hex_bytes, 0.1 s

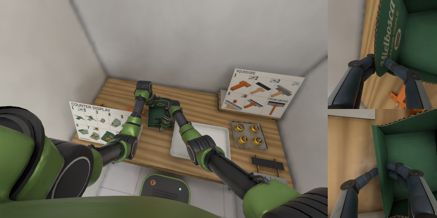R -30 897 417, -33 93 17, 10 -14 98, 18, tips 0 -16 144, 12 16 146, -12 21 146. L -76 799 581, 16 80 58, -1 59 -81, 0, tips 0 12 143, 12 -5 145, -12 -4 145. Base. Head 12 58. Camera 922, 0 85 53, 100 0 0

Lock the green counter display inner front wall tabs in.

7FD803807800800800FD38008138018007EE7FF8007ED7FF800800800800800800FFF800800800800800800800800800800800800800800
